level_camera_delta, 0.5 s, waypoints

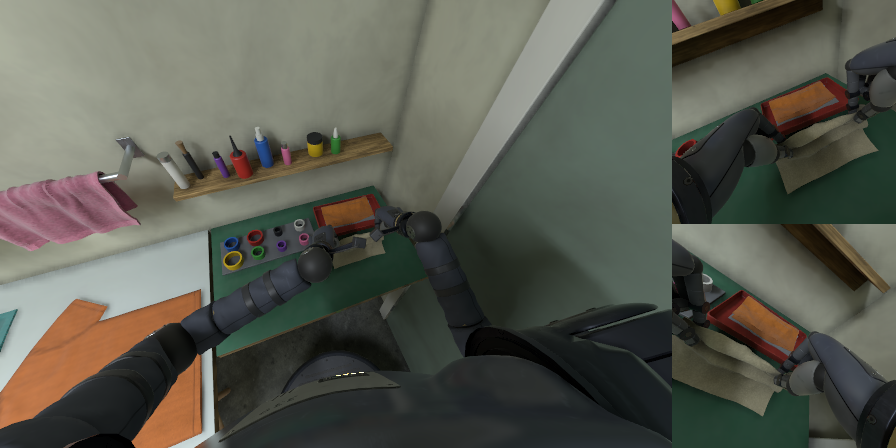R 134 587 402, -9 99 9, -28 -11 95, 0, tips 15 38 125, 17 51 126, 7 45 63, -10 43 56, -22 42 51. L 6 590 351, 34 92 20, 28 11 -95, 0, tips 15 -43 126, 16 -57 127, 6 -46 63, -11 -43 56, -22 -42 51. Base. Camera 652, 0 81 59, 100 0 0

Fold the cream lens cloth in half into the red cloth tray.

R501512499506501503501t503526489i505477489m500500501r500500500l501499500 L500512499507500503500t503472488i506527488m500500500r500500500l500500500 B500500500
